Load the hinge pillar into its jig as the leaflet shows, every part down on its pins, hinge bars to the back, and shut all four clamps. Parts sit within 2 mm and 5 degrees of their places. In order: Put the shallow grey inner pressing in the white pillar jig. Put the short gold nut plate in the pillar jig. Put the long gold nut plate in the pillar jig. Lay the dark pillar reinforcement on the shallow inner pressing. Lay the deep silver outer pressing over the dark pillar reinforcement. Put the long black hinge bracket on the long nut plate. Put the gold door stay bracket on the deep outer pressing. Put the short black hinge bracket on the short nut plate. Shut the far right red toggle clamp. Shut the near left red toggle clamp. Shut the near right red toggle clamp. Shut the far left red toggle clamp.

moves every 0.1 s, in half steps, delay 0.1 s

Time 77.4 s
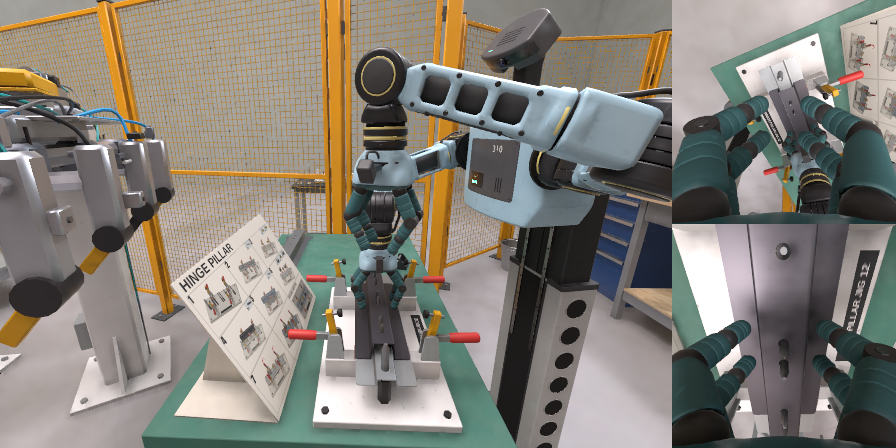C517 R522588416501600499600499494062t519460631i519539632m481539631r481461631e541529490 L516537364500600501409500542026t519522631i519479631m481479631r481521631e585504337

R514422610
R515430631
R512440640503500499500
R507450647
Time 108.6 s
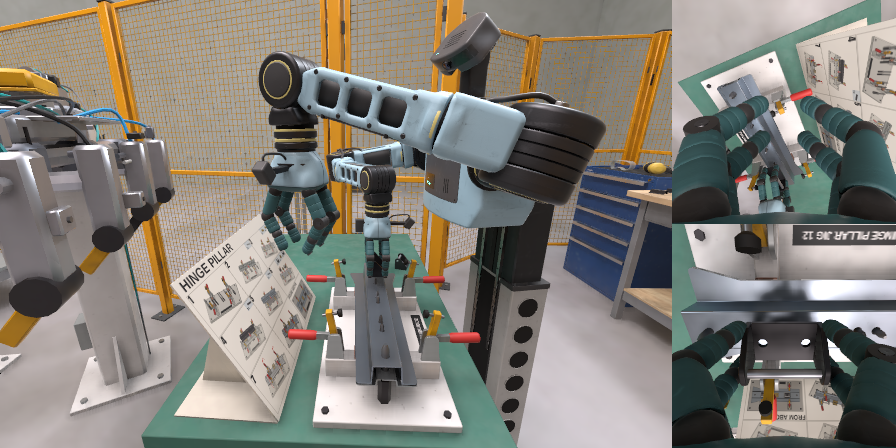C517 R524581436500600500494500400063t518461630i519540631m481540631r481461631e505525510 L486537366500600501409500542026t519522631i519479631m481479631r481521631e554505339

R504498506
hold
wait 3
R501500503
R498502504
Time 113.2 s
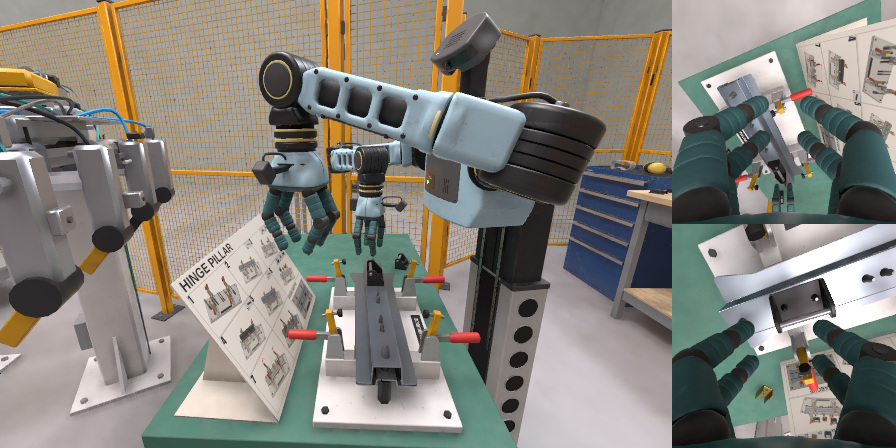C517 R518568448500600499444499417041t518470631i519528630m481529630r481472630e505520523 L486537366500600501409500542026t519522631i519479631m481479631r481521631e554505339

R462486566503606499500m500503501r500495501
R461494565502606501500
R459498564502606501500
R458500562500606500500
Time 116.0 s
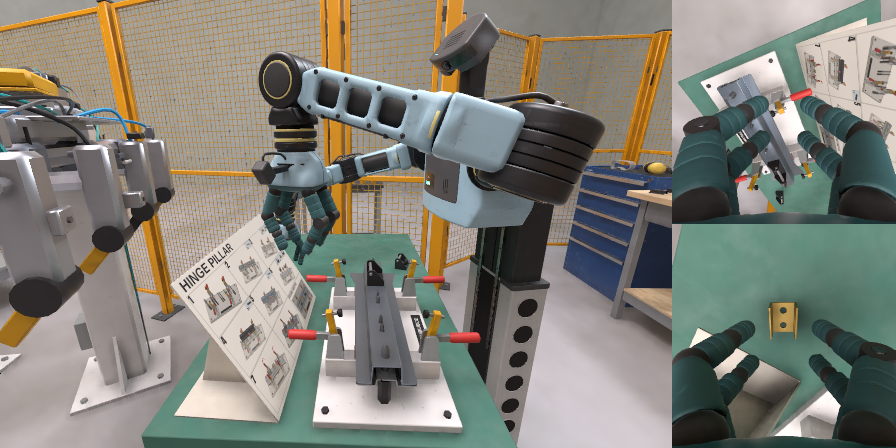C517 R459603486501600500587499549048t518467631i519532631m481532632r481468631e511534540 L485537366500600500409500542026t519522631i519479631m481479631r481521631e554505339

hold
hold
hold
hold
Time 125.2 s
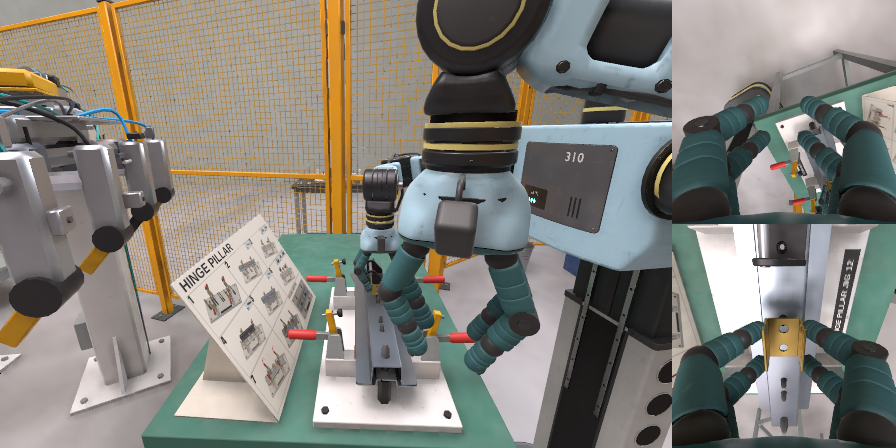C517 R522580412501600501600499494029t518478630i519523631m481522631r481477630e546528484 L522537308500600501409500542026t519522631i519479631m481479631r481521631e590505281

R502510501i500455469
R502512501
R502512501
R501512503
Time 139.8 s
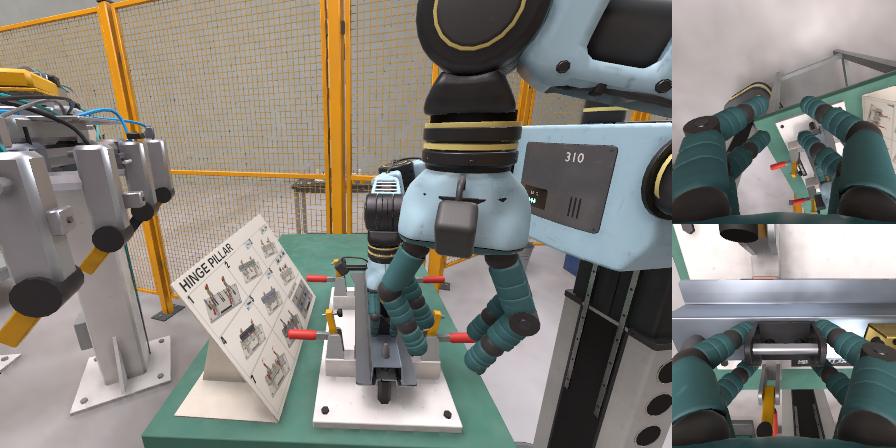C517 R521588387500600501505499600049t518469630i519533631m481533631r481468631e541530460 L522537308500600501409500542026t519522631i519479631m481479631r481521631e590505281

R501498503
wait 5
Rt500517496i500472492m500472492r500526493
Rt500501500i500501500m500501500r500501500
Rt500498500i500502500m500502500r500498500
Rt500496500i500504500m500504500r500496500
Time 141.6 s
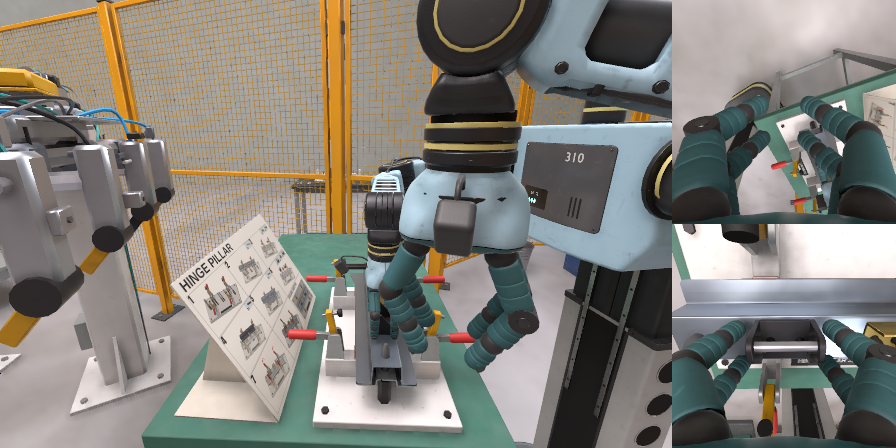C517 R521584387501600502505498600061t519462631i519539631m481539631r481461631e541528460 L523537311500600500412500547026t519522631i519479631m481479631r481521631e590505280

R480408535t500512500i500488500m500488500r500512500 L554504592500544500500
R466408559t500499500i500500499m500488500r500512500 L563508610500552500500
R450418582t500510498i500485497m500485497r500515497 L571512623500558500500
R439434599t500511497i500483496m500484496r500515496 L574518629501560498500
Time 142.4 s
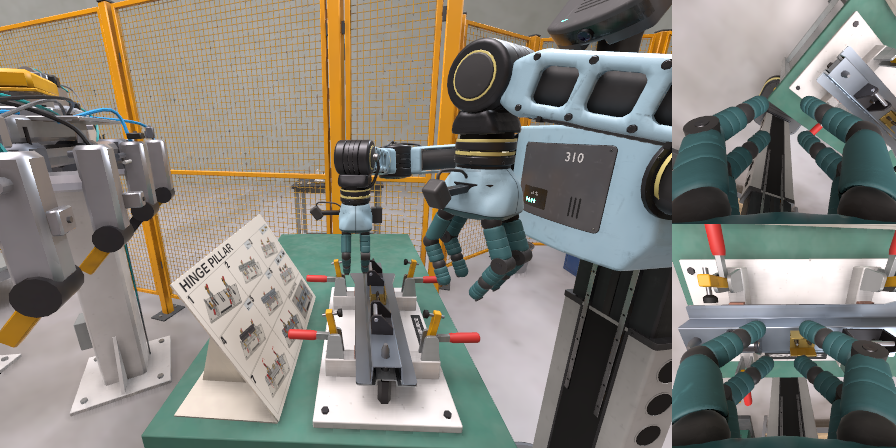C517 R506564408501600501506499600029t519477631i519522631m481519630r481481630e542519476 L542542344499600499449500586026t519522631i519479631m481479631r481521631e584504284

R426492617t500499501i500502501 L575552623501558498500
R426496617 L572560619501558498500
R427504615499500502500 L569570613503556499500
R427512613 L563584606503552499500
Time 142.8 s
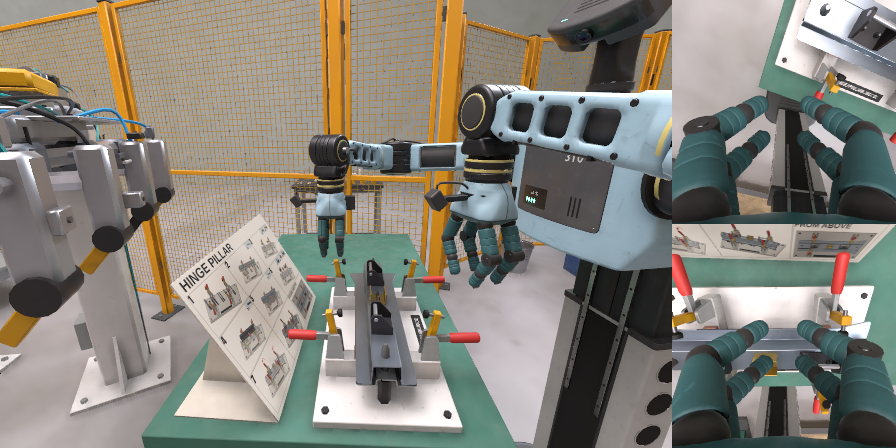C517 R492563429501600500506500600026t519478631i519521631m481521631r481479631e545518483 L554552365499600499483501598026t519522631i519479631m481479631r481521631e574506293

R435528602 L555594590503544499500
R450544582 L545598572503534499500e453538553
R469564554 L532592547503524499500e469540540
R484580528 L520582528e482532522
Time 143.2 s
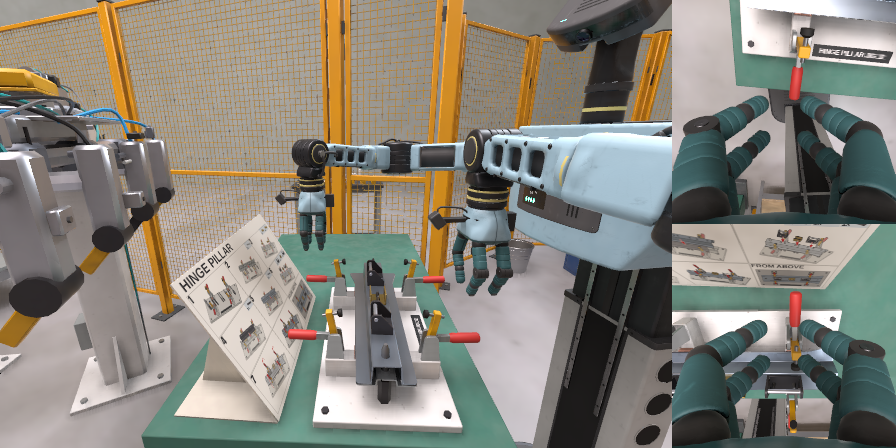C517 R483568442501600500506500600027t519478631i519521631m481521631r481479631e546519486 L561565377500600499502501600026t519522631i519479631m481479631r481521631e565511302

R495592511 L512578513e490534511
R501592503 L507580504
R503588499 L504582500
R504580500 L503582499
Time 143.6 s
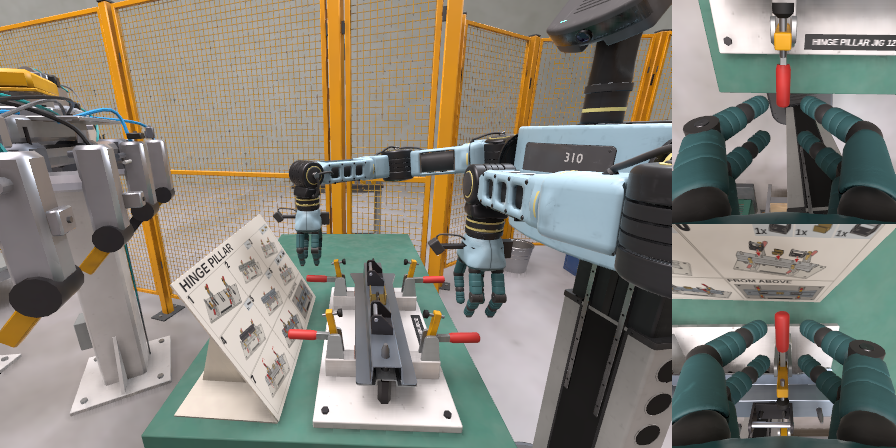C517 R482582445501600500506500600027t519478631i519521631m481521631r481478631e546525486 L562578379500600499506501600026t519522631i519479631m481479631r481521631e564517304

R503568499 L503576499
R504554497 L503566499
R504542497t500506500i500495500m500495500r500504500 L503554499
R503530499 L503542499
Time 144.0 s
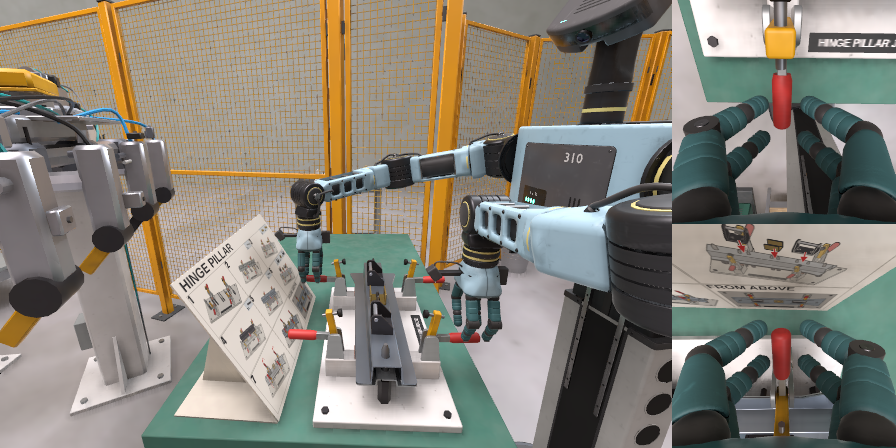C517 R482593445501600500506500600025t519479631i519521631m481521631r481479631e547529484 L562591379500600500506500600026t519522631i519479631m481479631r481521631e564523305

R504522502t500506500i500495500r500504500 L503532499t500495500i500505500m500505500r500495500
Rt500506500i500495500m500495500r500504500 L503524499
R503506499t500506500i500495500m500495500r500504500 L503516499t500494500i500505500m500505500r500495500
Rt500506500i500495500r500504500 Lt500494500i500505500m500505500r500495500
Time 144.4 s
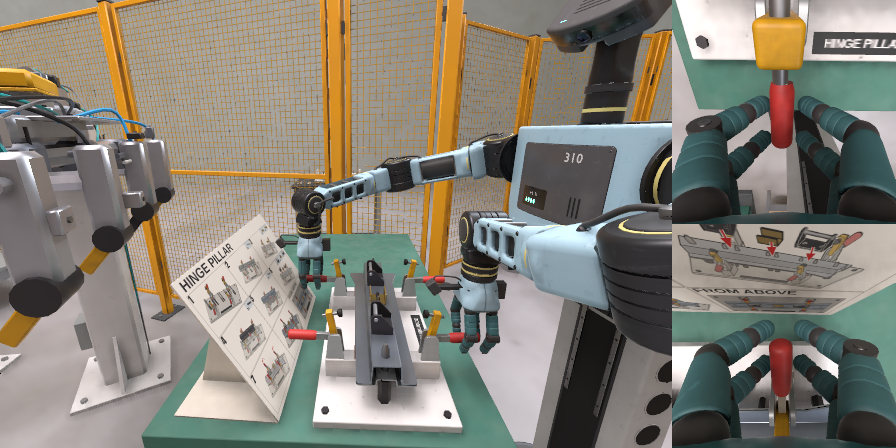C517 R482596445500600500506500600013t519486631i519515631m481515631r481483631e547530484 L562596379500600500506500600019t519518631i519483631m481483631r481518631e564525305

Rt500506500i500495500m500495500r500504500 Lt500495500i500505500m500505500r500495500
R503498499t500506500i500495500m500495500r500504500 Lt500494500i500505500m500505500r500495500
R503494499i500495499m500495500r500504500 Lt500494500i500505500m500505500r500495500
R500486500t500503499i500495499m500495500r500504500 L502498501t500494500i500505500m500505500r500495500
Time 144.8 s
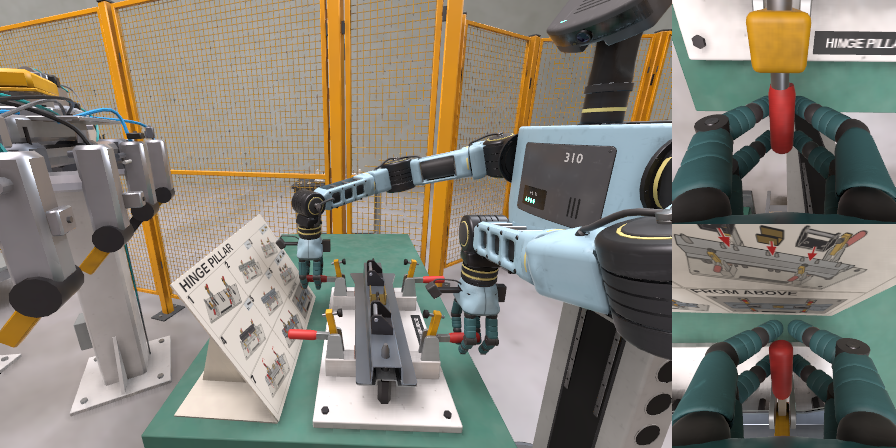C517 R482597445500600500506500600000t519494632i519510631m481510631r481488631e547530484 L562596379500600500506500600006t519511631i519488631m481488631r481512631e564525305

R498474499i500495500m500495500r500504500 L503492499t500494500i500505500m500505500r500495500
R496458500t500507497i500491496m500491496r500509496 L504482500i500501500m500505500r500495500
R496442500t500519489i500474483m500474483r500527484 L509468500t500499499i500502499m500503500r500497500
R497428501t500529480i500461467m500461467r500540468 L512452499t500487492i500521489m500517490r500483490
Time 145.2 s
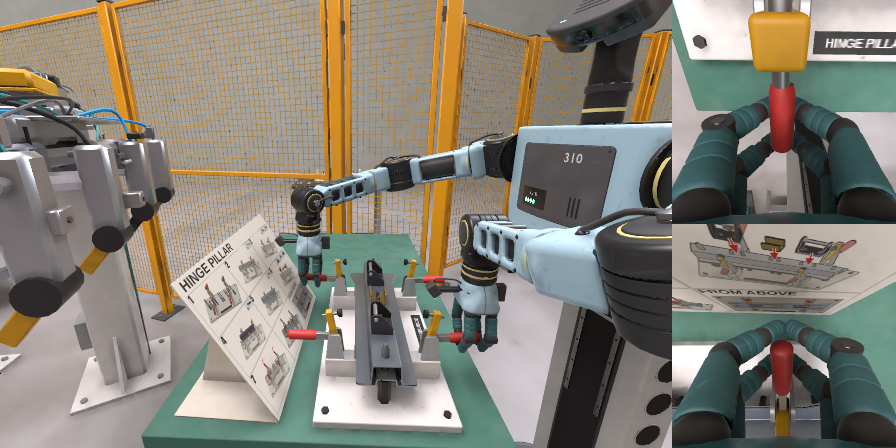C517 R481593445500600500506500600000t519495631i519507631m481507631r481489631e546528484 L562595379500600500506500600001t519506632i519489632m481493631r481507631e564524305

R509422500t500530477i500459463m500461464r500540465 L512440499t500476484i500537474m500533476r500468476
R523422498m500464466r500538467 L504430500t500470477i500545460m500541462r500459462
R539428497m500465467 L493426501t500472479i500541463r500461464
R554440496 L478424500
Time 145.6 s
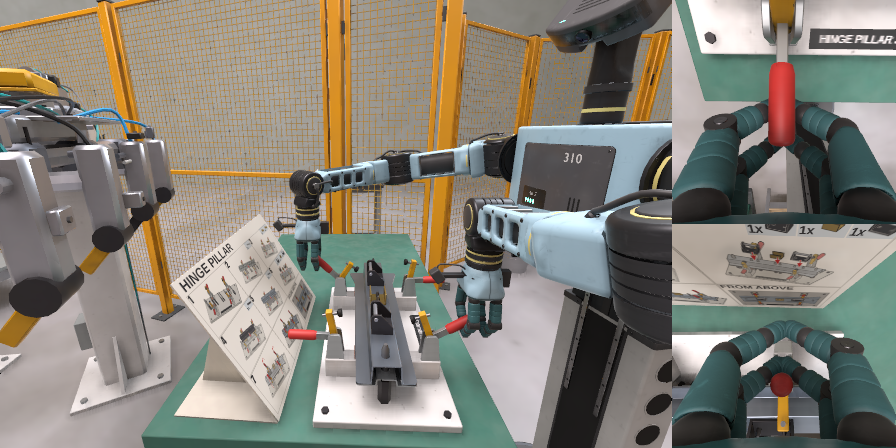C517 R483580445500600500506500600000t519497630i519506630m481502628r481494629e547524488 L563585379500600500506500600000t519501628i519494630m481495630r481505630e564520304

R558454496 L463432502t500474481m500539464
R556468495t500524483i500465471m500470475r500532475 L452444503
R551478496t500519488i500472480m500477483r500525483 L449458504
R545486496t500513492i500480487m500485489r500517489 L450470502
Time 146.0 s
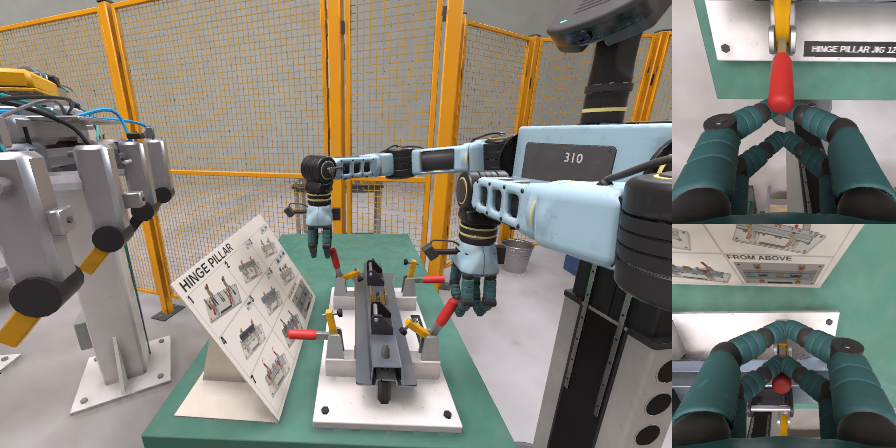C517 R490574444499600500506500600000t519497630i519506630m481503629r481494629e550522494 L558576380500600500506500600000t518502628i519493631m481495630r481505630e564515304

R538492496t500506496i500489493m500493495r500507495 L456482503
R530496497t500499499i500499498m500503500r500497500 L462488501
R521498497t500499500i500500499m500504501r500496501 L468494502
Rt500499500 L475496501
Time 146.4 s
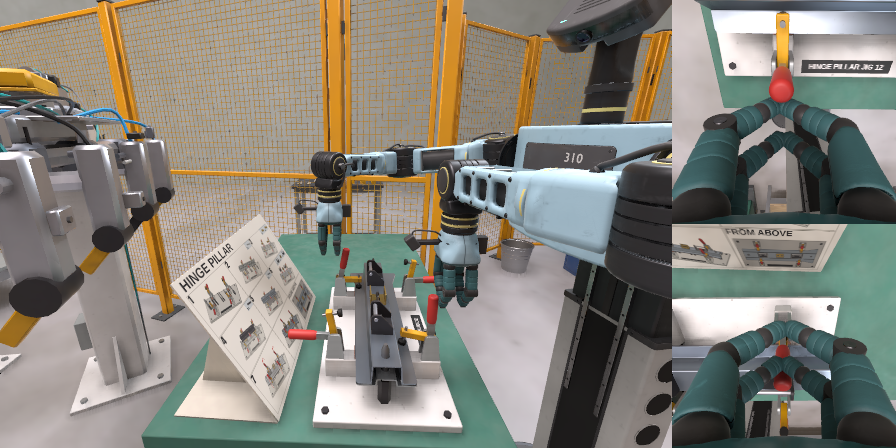C517 R496573444500600500506500600000t519495629i519508630m481505628r481491629e552522496 L550573380500600500506500600000t518502628i519493631m481495630r481505630e563514305

R507500499m500501500r500499500 L484498501
Rt500497501i500502501m500502502r500499501 L491502500
Rt500498501
Rm500501502r500500502 L503498499
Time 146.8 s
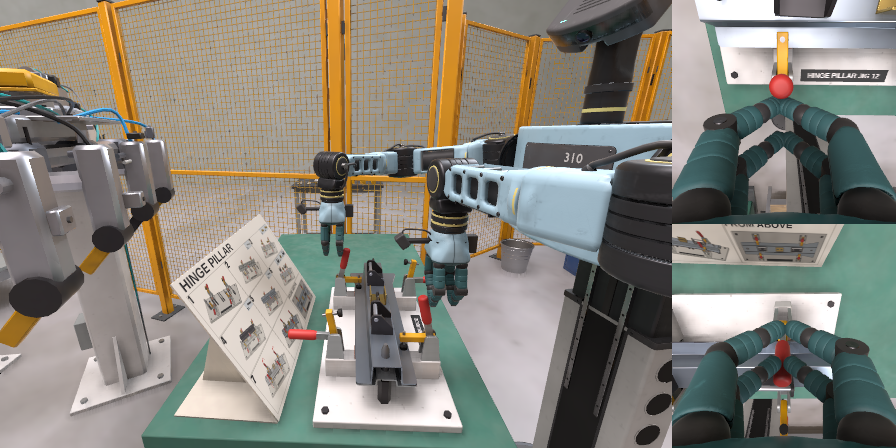C517 R497573444500600500506500600000t519493630i519509630m481508630r481489630e552522497 L547573380500600500506500600000t519502628i519493631m481495630r481505630e563514306

Rt500501501i500500501m500498501r500501501 L503498499
Ri500499501r500503501
Rt500498500i500502500m500497500r500504500
Rr500504500
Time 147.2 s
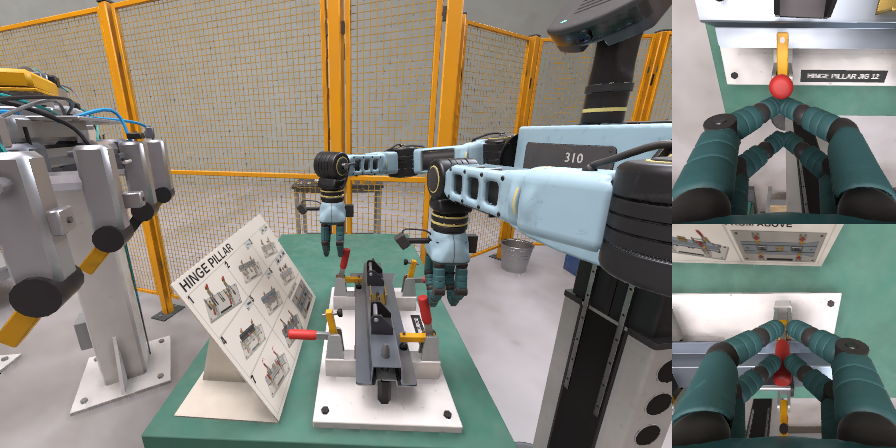C517 R497573444500600500506500600000t519493631i519510631m481507631r481490631e552522497 L547573380500600500506500600000t519502628i519493631m481495630r481505630e563514306

R504498497t500505497i500492496m500493496r500508496
R503498495t500519490i500473485m500475484r500525484
Rt500528481i500461470m500462468r500538468
Rt500526482i500463469m500462467r500538467
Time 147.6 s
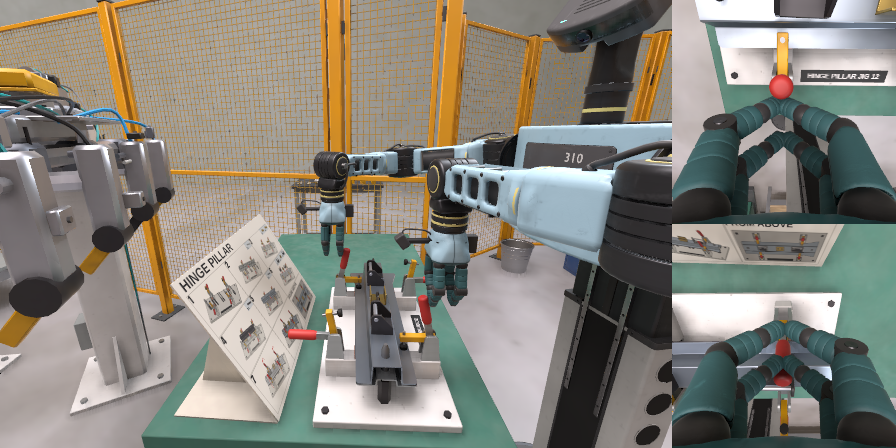C517 R497573443500600500506500600000t519496629i519506629m481504630r481494630e552522496 L547573380500600500506500600000t519502628i519493631m481495630r481505630e563514306

Rt500520487i500470478m500469476r500531477
Rt500513492i500478485m500477484r500523484
Rt500507496i500487492m500486491r500514491
R503494499t500500499i500496497m500495496r500504496 L501496498
R503480499t500497501i500503501m500502500r500498500 L501484498
R505462498t500497501m500502500 L499468497
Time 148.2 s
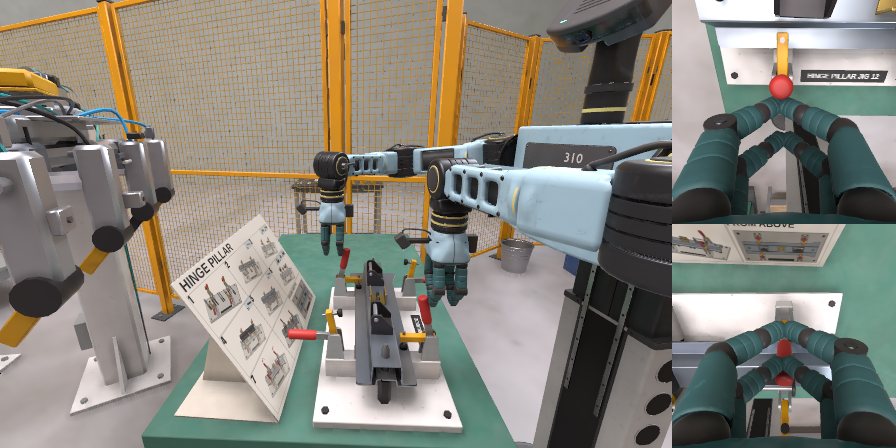C517 R497572443500600500506500600000t519494629i519507629m481505629r481492629e552522496 L547572380500600500506500600000t519502628i519493631m481495630r481505630e563514306

R520440492500504500500t500494501i500506501m500506501r500495501 L492448489500498500500
R539426484500506500500t500488502i500511502m500513502r500489502 L479436476500496500500t500475482i500541463m500538465r500462466e511464487
R570426468500512500500t500484501i500515501m500517501r500485501 L456432453500492500500t500484489i500532476m500529477r500471478e520466474
R598436455500514500500t500488501i500512501m500514501r500488501 L437438430500488500500t500503499i500508494m500505495r500495495
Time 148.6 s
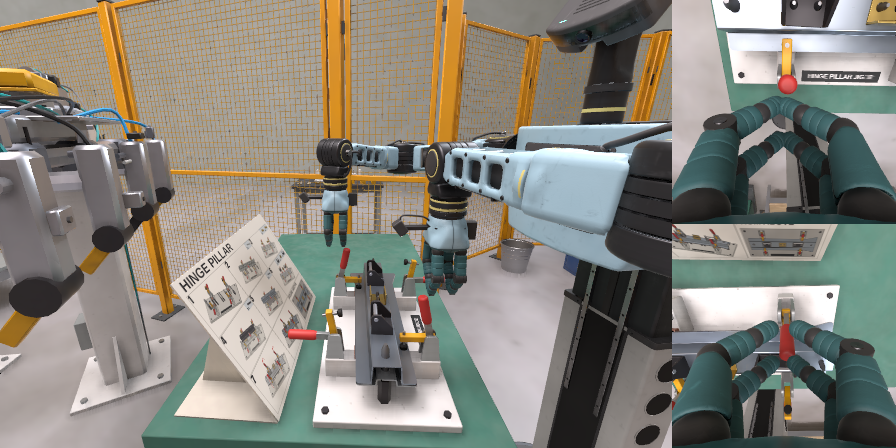C517 R502562441500600500509500600018t519482631i519517631m481516631r481483631e552519497 L544563377500600500504500600000t519502628i519493631m481495630r481505630e564510304

R621458446501518498500t500494500i500507500m500508500 L421452413500484500500t500518503i500488500m500486501r500514501
R630484442499520497500t500499500i500502500m500503500r500498500e508492511 L412468404500482500500t500518503i500485501m500484502r500517502
R618516447499518497500 L407484400500482500500r500515502
R597540459499516497500t500501500i500499500m500499500 L404494398500482500500
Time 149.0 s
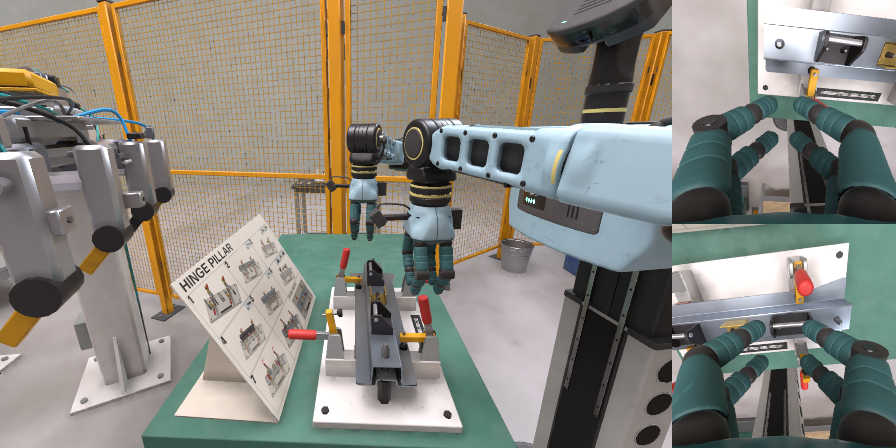C517 R520558433499600500519500598030t519477631i519523631m481524631r481477631e554517500 L531557363501600501495499600021t519520631i519482631m481482631r481518631e569508297

R564550474r500501500 L402500397499482502500m500496500
R537548485 L402500397499480502500
R517534493m500499500 L402502397497480501500
Rt500501500i500499500m500499500r500501500 L404502398497480501500
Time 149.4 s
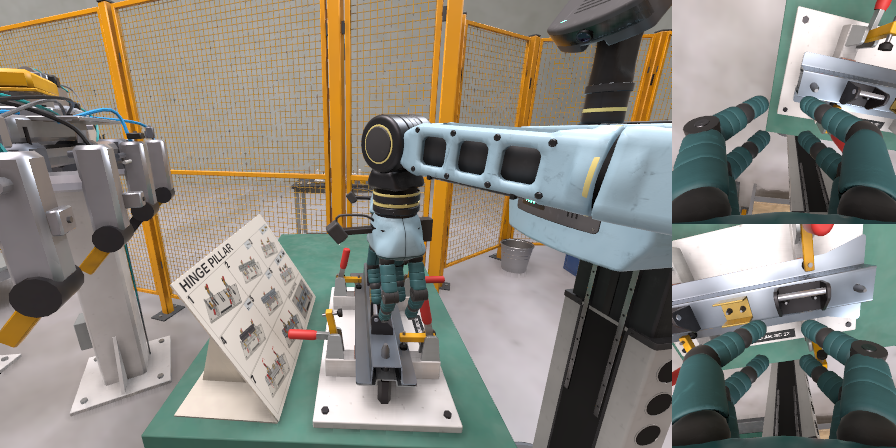C517 R528565429500600500523500597029t519477631i519523631m481523631r481478631e555520500 L515557347501600501485499599026t519521631i519479631m481479631r481522631e571509295

R504508500 L405508399497482501500
L408516402498482504500
L421532416498484504500
L437546433498488504500
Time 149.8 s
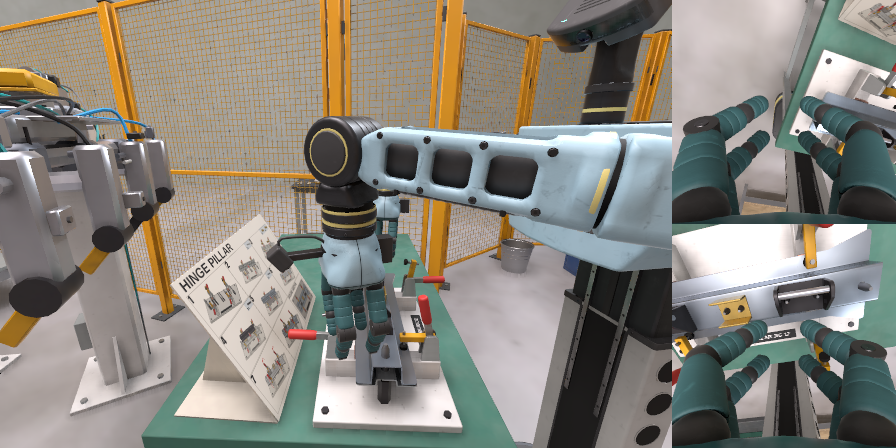C517 R528567429500600500523500597027t519478631i519522631m481522631r481478631e555520500 L500559332501600501475499597026t519521631i519479631m481478631r481522631e568510298

R502498501 L462550459
L481546479
L495532493
hold
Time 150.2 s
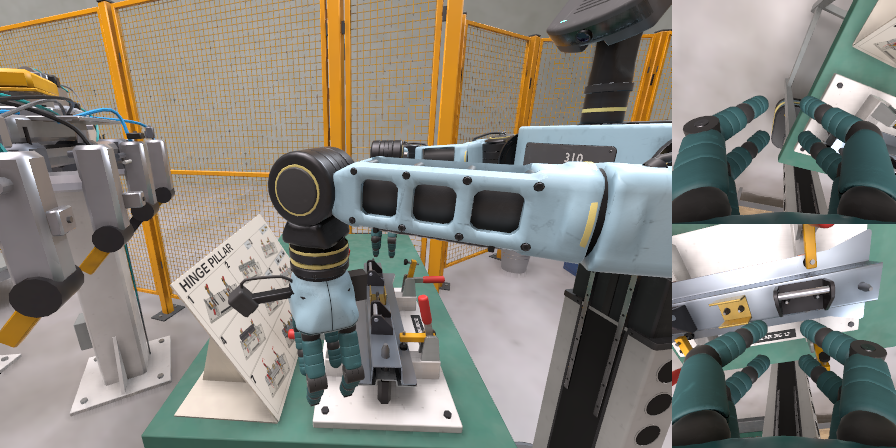C517 R528566429500600500523500597027t519478631i519522631m481522631r481478631e555520501 L495566326501600501472499596026t519521631i519479631m481478631r481522631e567513300

L502508501
hold
hold
hold
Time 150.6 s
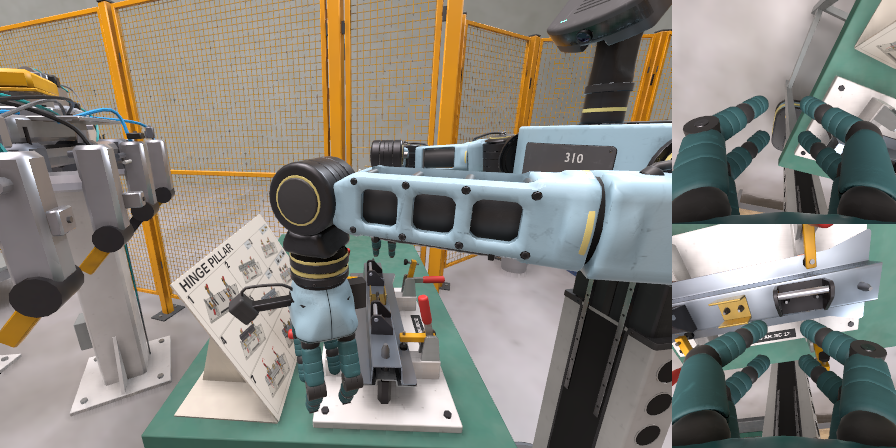C517 R528566429500600500523500597027t519478631i519522631m481522631r481478631e555520500 L495567326500600500472500596026t519521631i519479631m481478631r481522631e567513300

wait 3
L502498501
hold
hold
B500500499
B500499491
B500497476
B500494458
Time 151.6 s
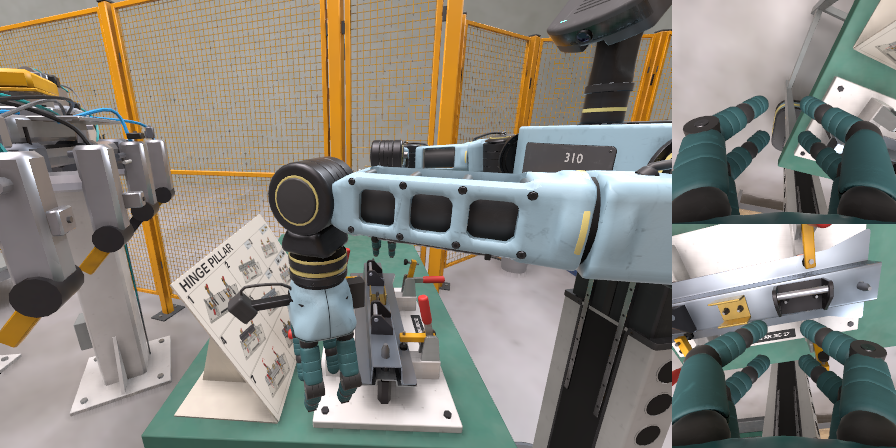C517 R529566431500600500525500597027t519478631i519522631m481522631r481478631e558520503 L493567329500600501474499597026t519521631i519479631m481478631r481522631e564513302

B500492444
B499491436
B499491432
B500492434
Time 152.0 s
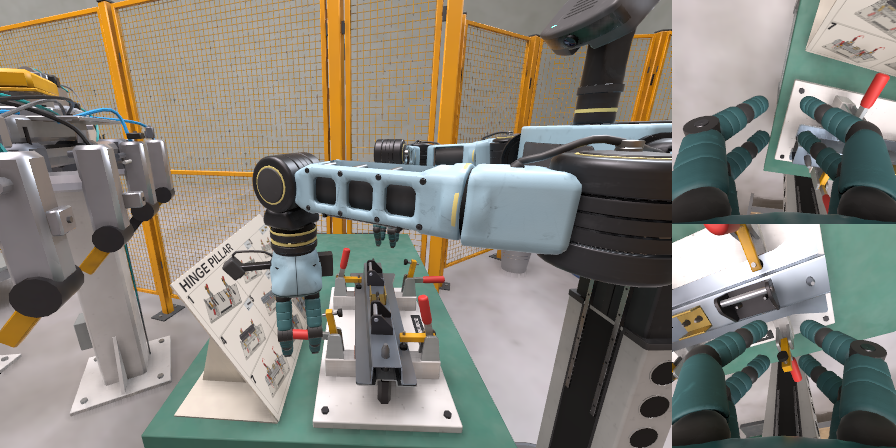C517 R535567452500600500541500591027t519478631i519522631m481522631r481478631e577520519 L483567357500600500490500600026t519521631i519479631m481478631r481522631e547513320

B500493441
B499494453
B500496469
L504498497 B500498486
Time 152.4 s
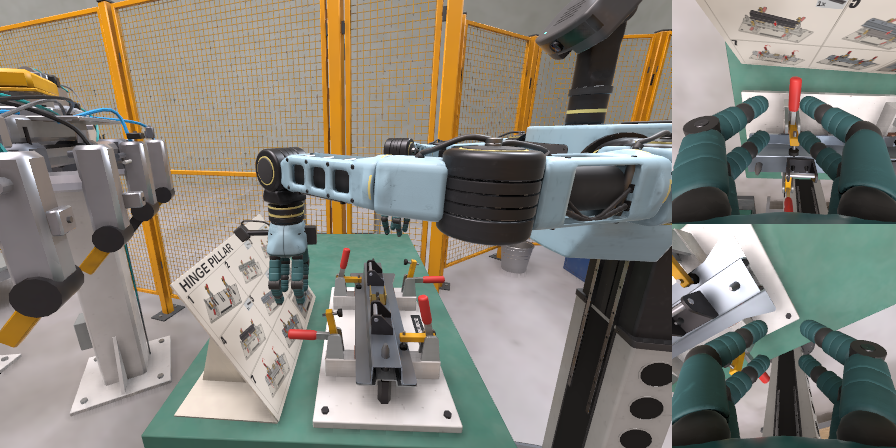C517 R544567470500600500555500584027t519478631i519522631m481522631r481478631e594520528 L478567384500600500506500600026t519521631i519479631m481478631r481522631e536513335

hold
hold
hold
hold
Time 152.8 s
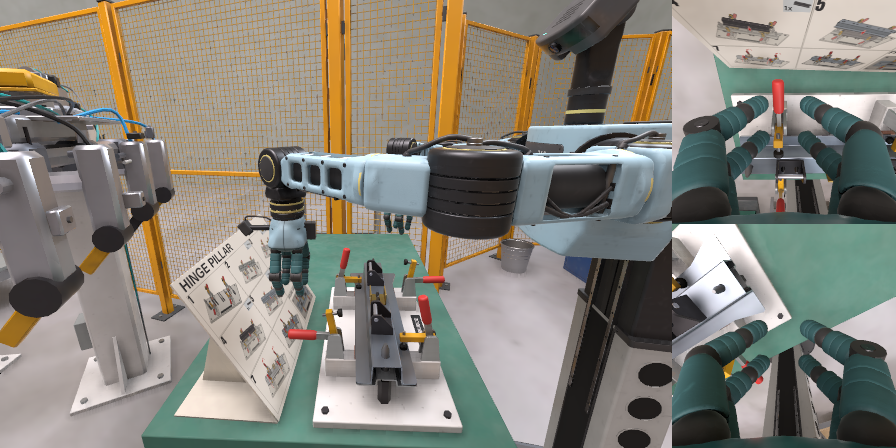C517 R545566471500600500556500583027t519478631i519522631m481522631r481478631e595520528 L478567386500600500508500600026t519521631i519479631m481478631r481522631e536513336

hold
R512500486500494500500 L504508496
R523500467500484500500 L504520491499498502500
R542498438500472500500 L504530488
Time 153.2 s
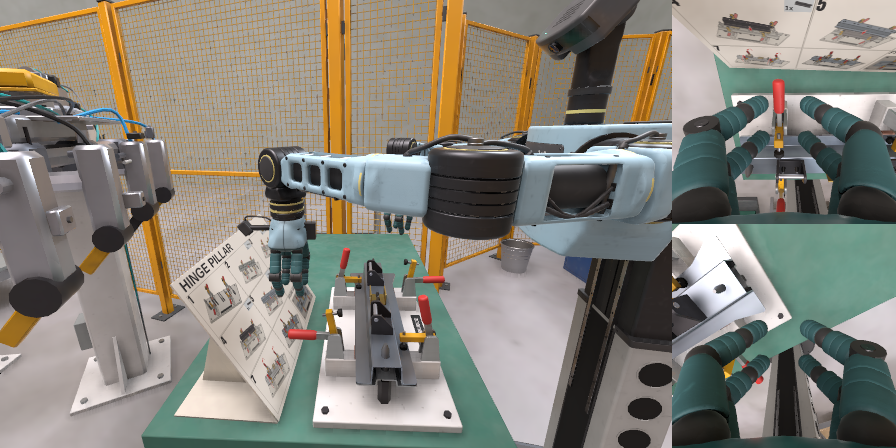C517 R546567469500600500553500585027t519478631i519522631m481522631r481478631e594521528 L478568386500600500507500600026t519521631i519479631m481478631r481522631e536514335

R559498413500460500500 L503534490
R573500395500450500500 L503534495500498500500
R581506384500444500500 L504534497
R580516386500446500500 L503536499
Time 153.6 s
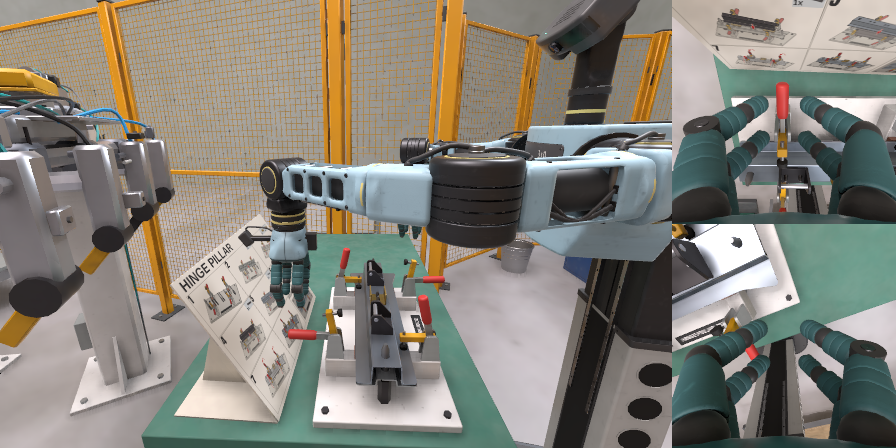C517 R554566457500600500535500594027t519478631i519522631m481522631r481478631e587521523 L478573385500600500507500600026t519521631i519479631m481478631r481522631e536516334

R573526395498450499500 L503538499
R556534423498462499500 L503540499
R539542450498476499500 L503542499
R521552475498488499500 L502540501
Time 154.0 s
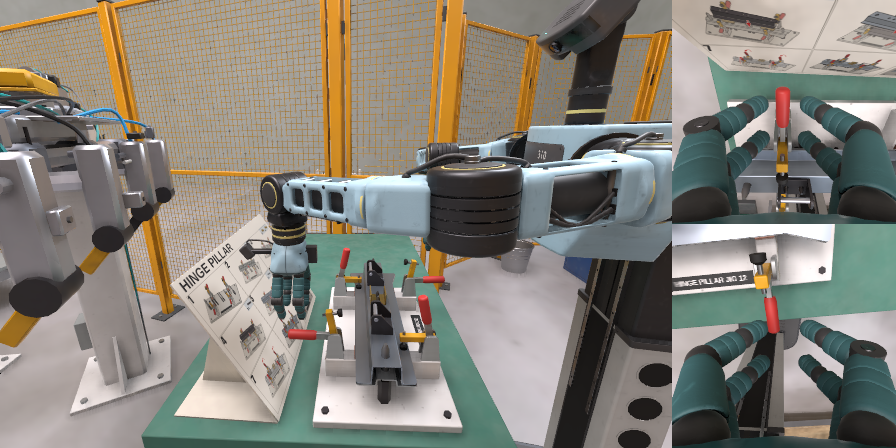C517 R565571441500600501510499599027t519478631i519522631m481522631r481478631e579525515 L478579384500600500506500600026t519521631i519479631m481478631r481522631e536519335

R512564490 L502540501
R506574496 L504540502
R503580499 L503540499
R502576501 L503542499
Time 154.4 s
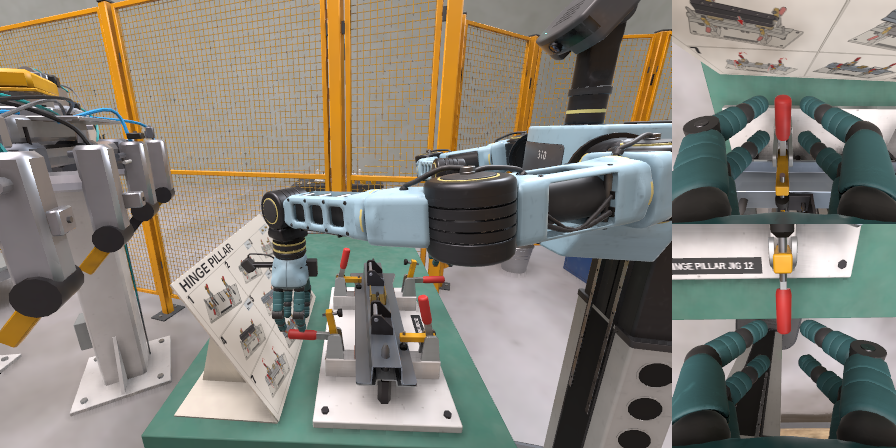C517 R566581439500600500506500600027t519478631i519522631m481522631r481478631e580530514 L478586384500600500506500600026t519521631i519479631m481478631r481522631e536522335

R502570501 L503540499
R504558502 L502538501
R504546502t500505500i500496500m500496500r500505500 L504534502t500495500i500505500m500505500r500495500
R502534501 L503528499
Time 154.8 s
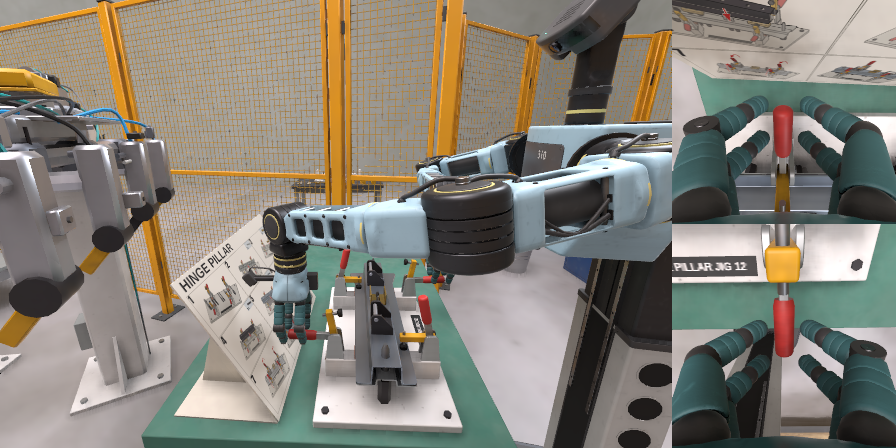C517 R566592439500600500507500600027t519479631i519522631m481522631r481478631e581534514 L478593384500600500506500600026t519521631i519479631m481478631r481522631e536524336

R502526501t500505500i500496500m500496500 L503522499t500495500i500506500m500505500
R503516499t500505500i500496500m500496500r500505500 L503514499t500495500i500506500m500505500r500495500
R503508499t500505500i500496500m500496500r500505500 Lt500495500i500506500m500505500r500496500
Rt500505500i500496500m500496500 Lt500495500i500506500m500505500r500496500
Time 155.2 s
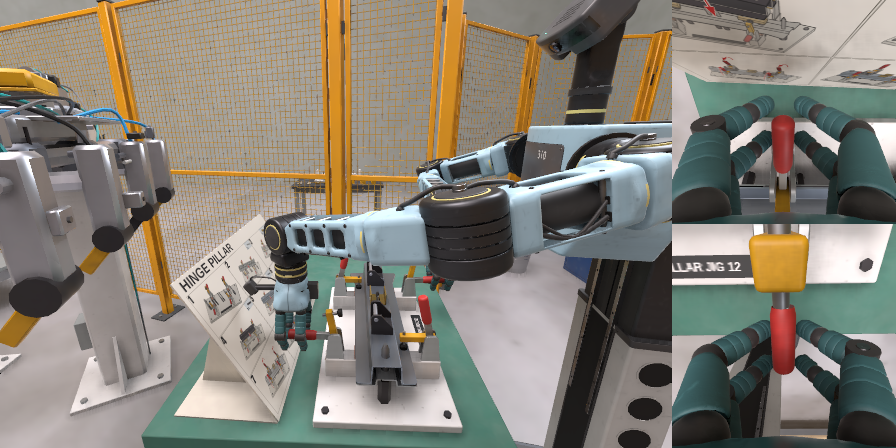C517 R566596439500600500507500600015t519485631i519517631m481517631r481484631e582536513 L478596384500600500506500600013t519515631i519486631m481484631r481516631e536526337

Rt500505500i500496500m500496500r500505500 Lt500495500i500506500m500505500r500495500
Rt500505500i500496500m500496500r500505500 Lt500495500i500506500m500505500
R502498501t500505500i500496500m500496500r500505500 L502496501t500495500i500506500m500505500r500496500
R504490500t500505500i500496500m500496500r500505500 L502488501t500495500m500505500r500495500
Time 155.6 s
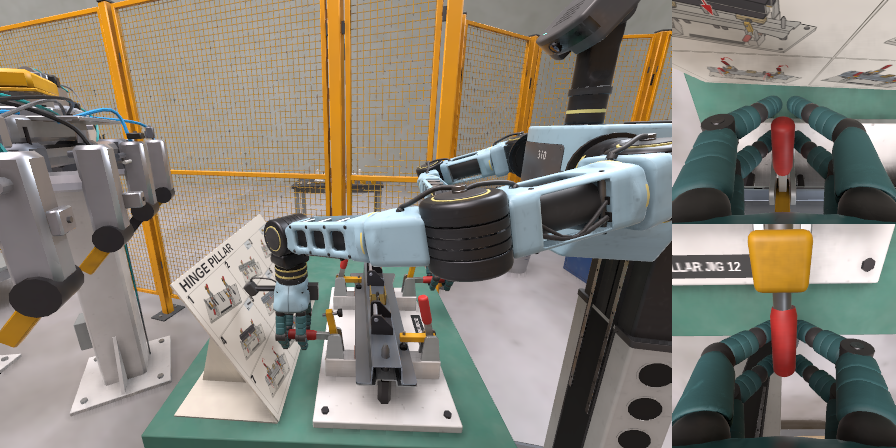C517 R566596439500600500507500600005t519491631i519512631m481512631r481490631e582536513 L478596384500600500506500600000t519508631i519492631m481490631r481511631e536526337

R504480500t500499500i500496500m500496500r500505500 L499478502m500501500
R509466500t500499499i500496500m500496500r500504500 L496462503r500495500
R511450501t500500499i500501500m500496500 L495446502t500496498i500507497m500507497r500496498
R509436500i500500499m500495500 L499434502i500508496r500495497
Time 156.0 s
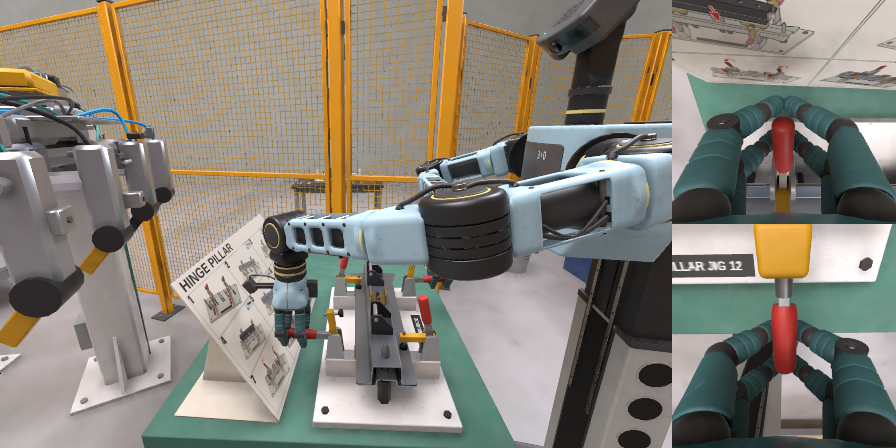C517 R567593439500600500507500600005t519490632i519511632m481509631r481494631e581534514 L477593384500600500506500600000t519506632i519493632m481489632r481509632e536524337

R504424502t500514494i500480490m500483491r500518490 L504424500t500496498
R488422501t500526485i500463476m500468477r500533476 L519422498i500507497
R474424503t500532477i500454461m500459462r500542460 L532426498
R461436503t500526480i500462465r500541461 L547436499t500497498i500506497
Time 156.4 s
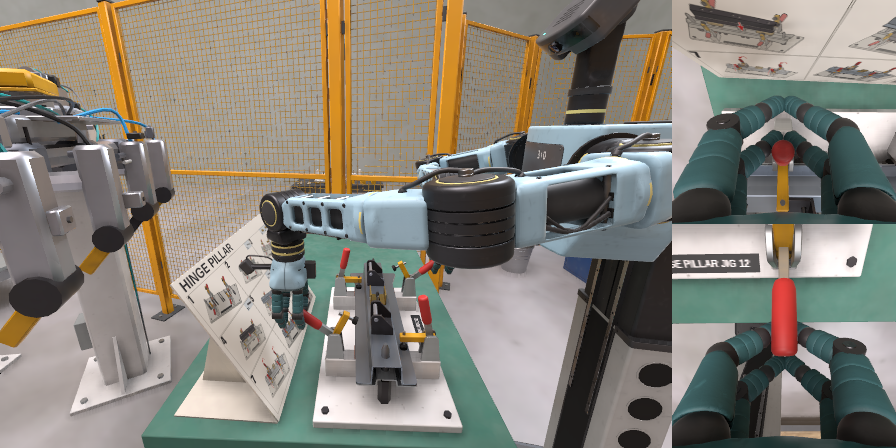C517 R566581439500600500507500600000t519497629i519504629m481505630r481496630e580529514 L478581384499600500506500600000t519506632i519494632m481493631r481507630e537519334

R451448504t500526481 L555448496
R448464505i500462466m500461464 L557462497
R451474504 L555474498
R455484504 L548486497
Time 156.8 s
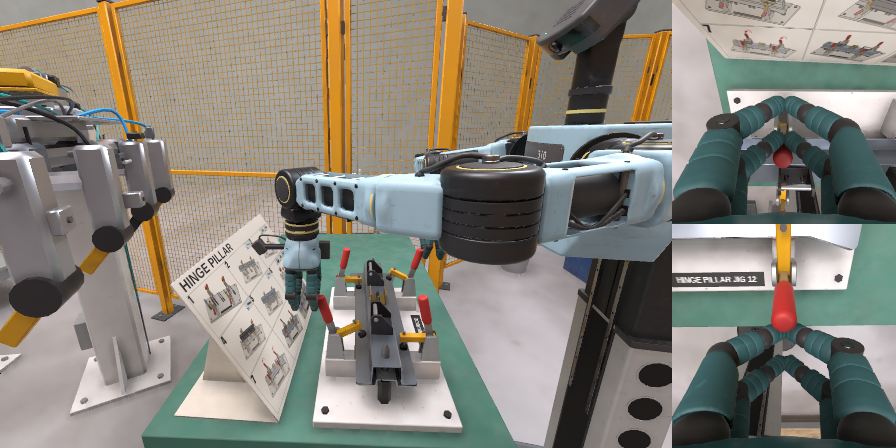C517 R559574439500600500507500600000t518497628i519505629m481505630r481496630e578526513 L486574384499600500506500600000t519507631i519494631m481493631r481507630e539517327

R462490504i500461465 L541492498i500505498
R471494504 L532496498
R479498503 L527496500
Lt500497498
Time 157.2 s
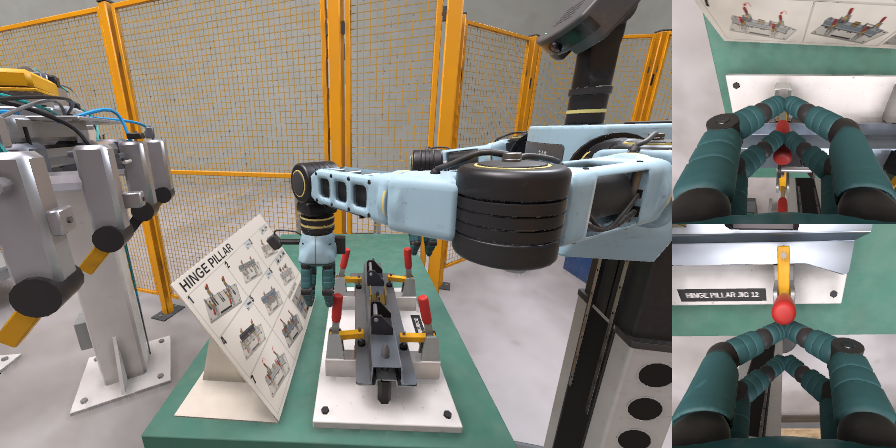C517 R552573440501600500507500600000t518497628i519505630m481505630r481496630e577525512 L492573384499600500506500600000t519506631i519494631m481494631r481507630e541516324

R495502502
Li500504497
Lt500498499
Rt500524483i500462468m500463467r500539465 Li500504498
